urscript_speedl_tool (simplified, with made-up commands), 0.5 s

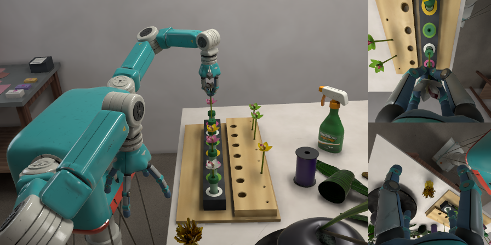R -151 559 715, 0 100 0, 20 0 98, 126, tips 0 -73 123, 72 0 123, 0 72 123, -72 0 123. L 57 630 1396, 0 100 -1, -74 -1 -67, 0, tips 0 5 123, 6 0 123, 0 -9 123, -8 0 123. Base. Camera 869, -4 47 88, 100 7 0

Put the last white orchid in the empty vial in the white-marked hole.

right: speedl(in_tool([0.000, 0.000, 0.000, 0.00, 0.00, 0.00]), a=5)
right: rq_move(0)
right: set_thumb([0.000, 0.000, 0.000])
right: set_index([0.000, 0.000, 0.000])
right: set_middle([0.000, 0.000, 0.000])
right: set_ring([0.000, 0.000, 0.000])
left: speedl(in_tool([0.004, 0.002, 0.021, 0.13, -0.05, -0.11]), a=5)
left: rq_move(255)
left: set_thumb([0.000, 0.000, 0.000])
left: set_index([0.000, 0.000, 0.000])
left: set_middle([0.000, 0.000, 0.000])
left: set_ring([0.000, 0.000, 0.000])
set_base([0.000, 0.000, 0.000])
